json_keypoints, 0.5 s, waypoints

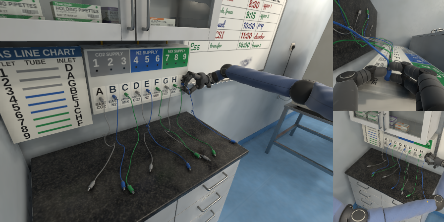R 985 -470 300, 24 97 -8, -7 10 99, 5, tips 0 -15 158, 15 10 160, -15 13 161. Base. Camera 367 320 644, 61 -64 -47, -70 -71 7
{"arm": {"points": [956.2, -586.3, 309.5, 986.0, -471.5, 287.6, 984.4, -469.1, 312.1], "thumb": [0.0, -15.4, 158.3], "index": [15.2, 10.1, 159.9], "middle": [-15.2, 13.4, 160.9]}, "base": [0.0, 0.0, 0.000]}

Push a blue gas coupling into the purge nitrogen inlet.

{"arm": {"points": [958.7, -587.7, 309.0, 988.6, -473.0, 286.2, 986.9, -470.3, 312.4], "thumb": [0.0, -19.4, 158.3], "index": [15.2, 17.1, 158.9], "middle": [-15.2, 17.4, 158.9]}, "base": [0.3, 0.0, 0.001]}
